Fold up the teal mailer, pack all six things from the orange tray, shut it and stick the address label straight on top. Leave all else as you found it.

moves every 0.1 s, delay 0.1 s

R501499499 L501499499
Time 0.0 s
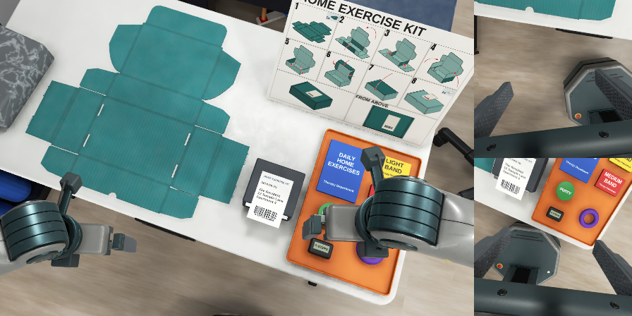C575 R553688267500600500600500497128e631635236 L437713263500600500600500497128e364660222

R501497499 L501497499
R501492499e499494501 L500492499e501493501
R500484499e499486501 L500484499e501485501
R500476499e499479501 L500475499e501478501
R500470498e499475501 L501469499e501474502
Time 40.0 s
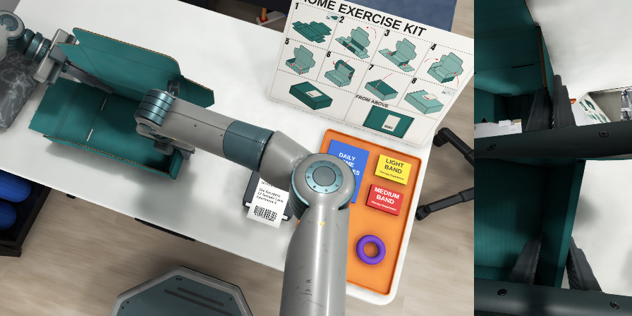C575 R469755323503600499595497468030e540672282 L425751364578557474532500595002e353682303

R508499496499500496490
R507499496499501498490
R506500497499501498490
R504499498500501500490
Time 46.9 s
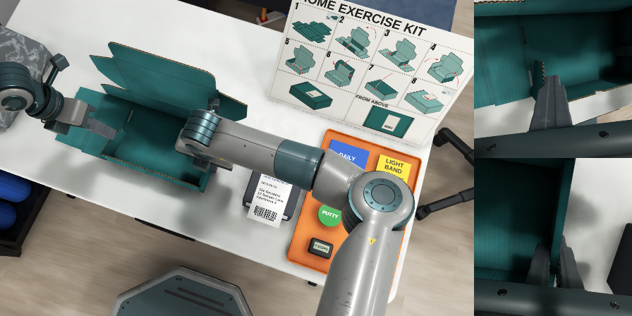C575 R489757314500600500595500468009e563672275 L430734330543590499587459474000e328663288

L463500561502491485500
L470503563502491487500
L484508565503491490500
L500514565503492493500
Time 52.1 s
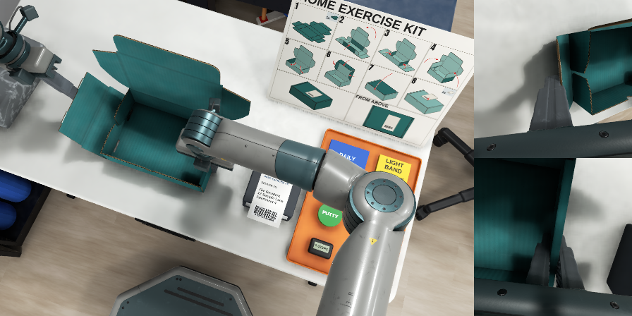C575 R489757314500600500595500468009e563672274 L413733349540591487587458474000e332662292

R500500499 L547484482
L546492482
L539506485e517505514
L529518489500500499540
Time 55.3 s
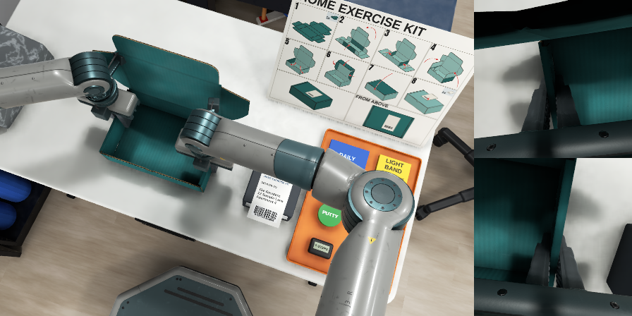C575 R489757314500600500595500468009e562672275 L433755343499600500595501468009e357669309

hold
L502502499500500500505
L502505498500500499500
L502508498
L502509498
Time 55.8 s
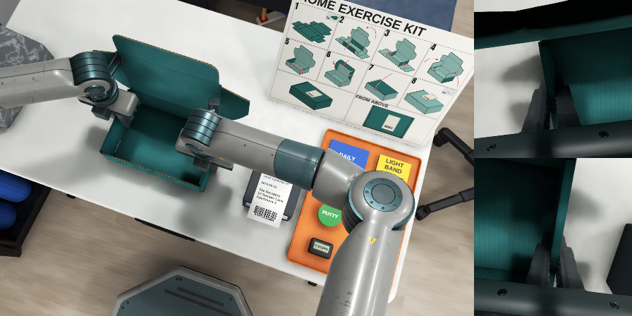C575 R489757314500600500595500468009e562672275 L433755343499600500595501468009e357669309

L501511498
L501512498
L501512498
hold
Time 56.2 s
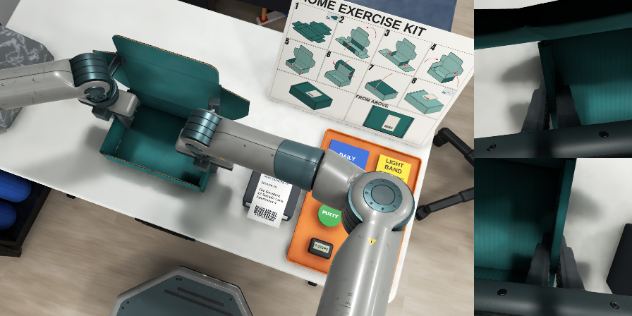C575 R489757314500600500595500468009e562672275 L433756343500600501595501468009e357670309

hold
hold
hold
R500498499500500500517 L501498497499500500517
R500493499 L501488497
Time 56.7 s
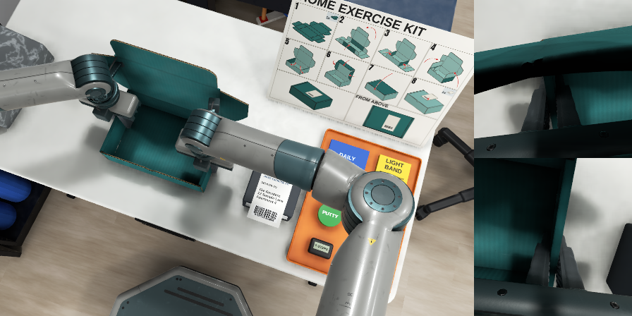C575 R489757314500600500595500468009e562672275 L433757343500600501595501468009e357670309

R500474499 L501469498
R501452499500500500540 L501449499
R504437498500500500540 L499438498
R510435498500500500540 L497438500500499499500e492471501
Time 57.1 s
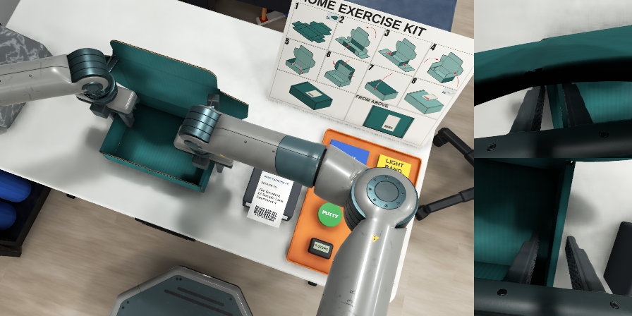C575 R489751314500600500595500468055e563668275 L433750343500600500595500468026e356667309

R528450497500500500540 L491447502498496496500
R547469497500500500520 L486459504495492493500
R562485496 L481471505493489490500
R568493496 L477479507492486488500
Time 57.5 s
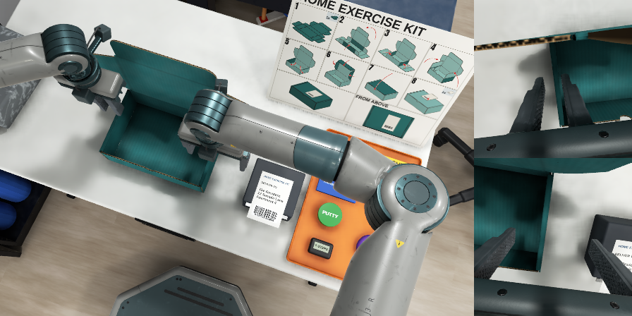C575 R496734314500600500595500468114e571658274 L431732343503600499596496472026e352659308

R571498496 L474483508492485487500
R571499496 L473485509492484486500
R571499497 L472486509492484486500
R571499497 L472486510492484486500
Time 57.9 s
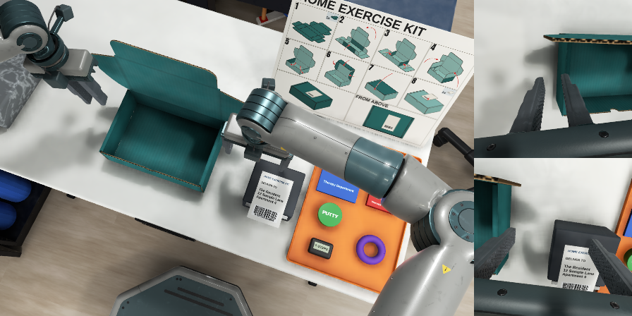C575 R521732313500600500595500468114e591656260 L421726346521597491597479491026e339657299

R572500497 L472486509491484487500
R572500497 L473486509492485487500
R572500497 L481490506494489491500
R571499497 L489494503
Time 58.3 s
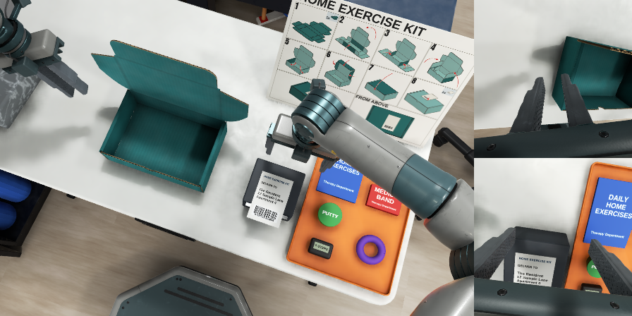C575 R542732313500600500595500468114e600655251 L413722349535593487594466508026e333657294

R571499498 L497497500499498498500
R568500498
R550500498 L500499499
hold
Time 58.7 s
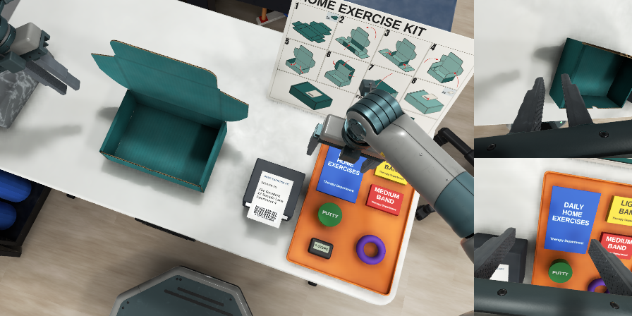C575 R565732313500600500595500468114e609655241 L411721350540591487591462514026e331657292

hold
R503499499
hold
hold
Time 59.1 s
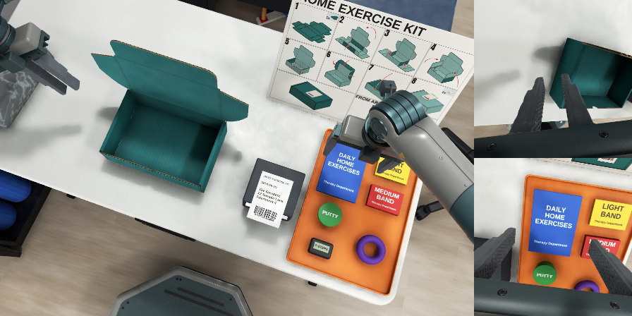C575 R571732313500600500595500468114e611655238 L410721350540591487591462514026e331657292

R502520497500500500496
R502540496
R502558495
R502560496e494528502
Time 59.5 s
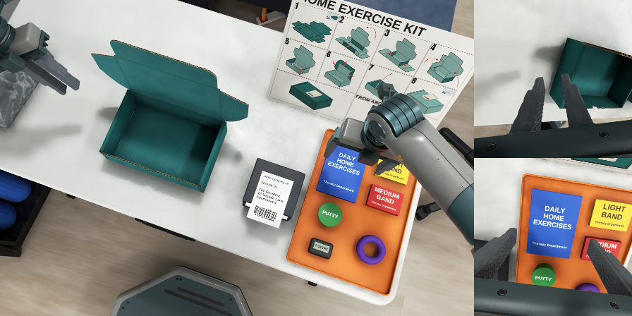C575 R572740312500600500595500468110e610660238 L410721350540591487591462514026e331657292

R502551497
R501536498
R500520499
hold
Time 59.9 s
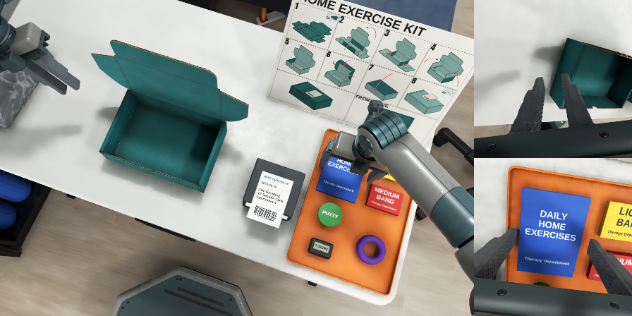C575 R572755312500600499595500468110e609665238 L411721350540591487591462514026e331657292

hold
hold
R500499499500500500475
hold
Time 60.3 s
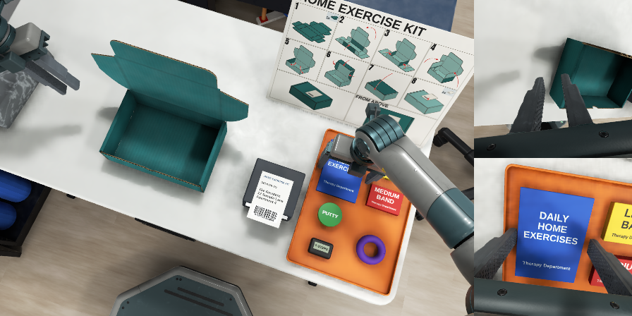C575 R572757312500600500595500468110e608666238 L410721350540591487591462514026e331657292

hold
hold
R500496499
R500480499
R500461499
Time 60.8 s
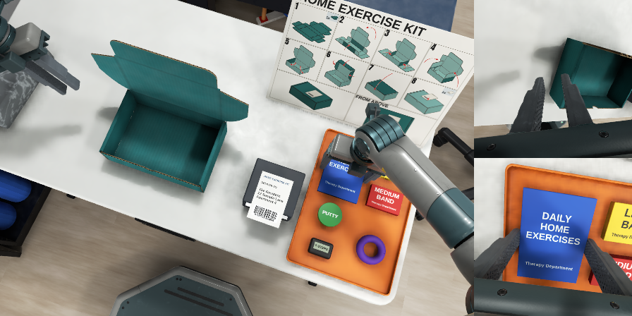C575 R572757312500600500595500468099e608666238 L411721350540591487591462514026e331657292

R500446499
R500443498
R500458498
hold
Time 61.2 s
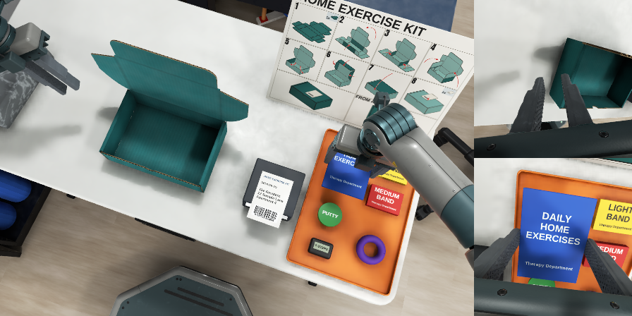C575 R572741312500600500595500468099e610659237 L410721350540591487591462514026e331657292

R501491499
hold
hold
hold
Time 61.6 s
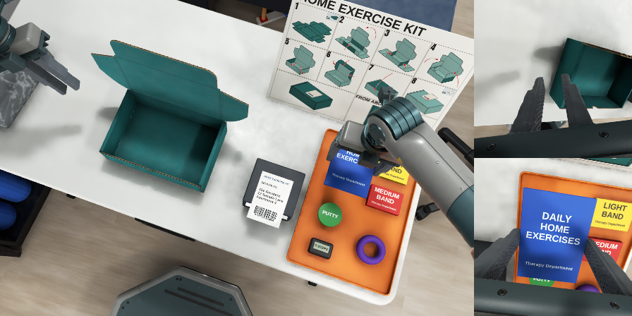C575 R572737312500600500595500468099e611657237 L411721350540591487591462514026e331657292

R485484501
R469472503
R451473503
R440483501
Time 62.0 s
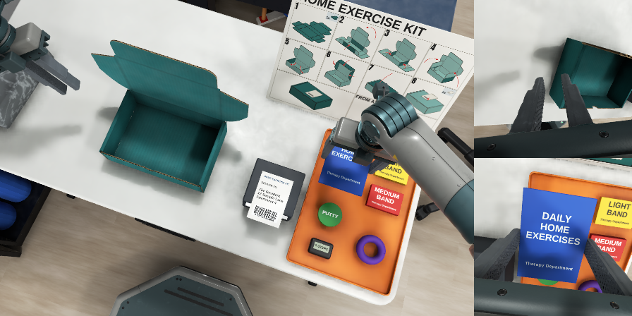C575 R567732313500600500595500468099e610655239 L411721350540591487591462514026e331657292

R433493499e476499532
R431497499e473499534
R430498498
R430499498
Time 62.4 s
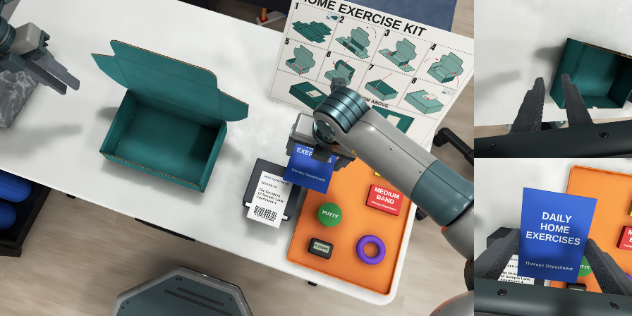C575 R542730313501600500595499468099e600654251 L410721350540591487591462514026e331657292

R429499499
R430499500
R430499503
R431499505
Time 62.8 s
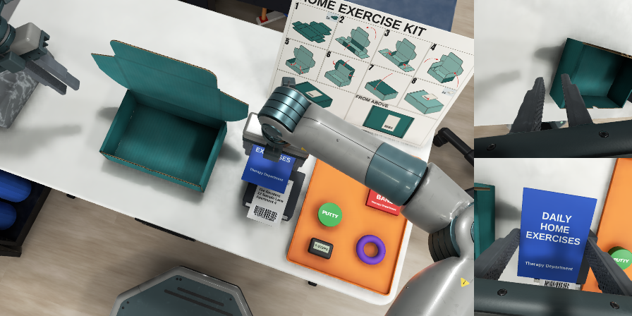C575 R522730313501600500595499468099e591655260 L410721350540591487591462514026e331657292

R431499509
R432499513
R432499517
R433499520
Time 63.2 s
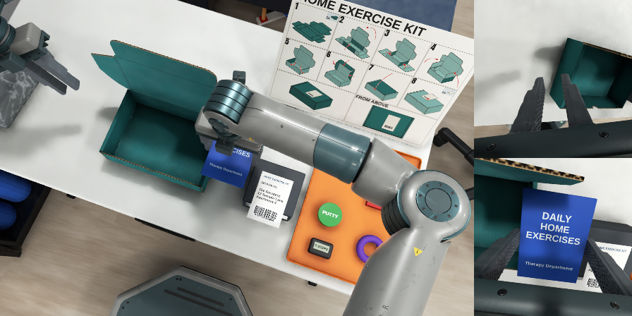C575 R500730316501600499595499468099e575656272 L410721350540591487591462514026e331657292

R434500522
R437505522
R451523517
R468542511
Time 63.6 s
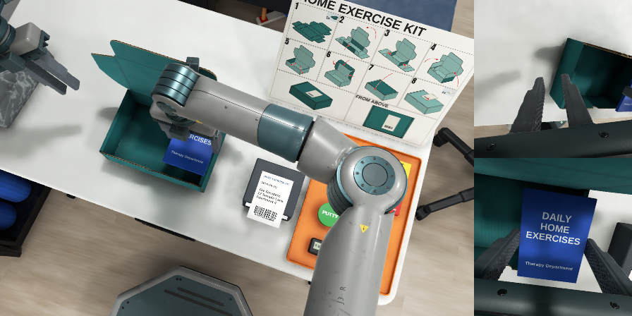C575 R478731323501600499595499468099e554657281 L410721350540591487591462514026e331657292

R485558505
R495563502
R500555500
R501541499
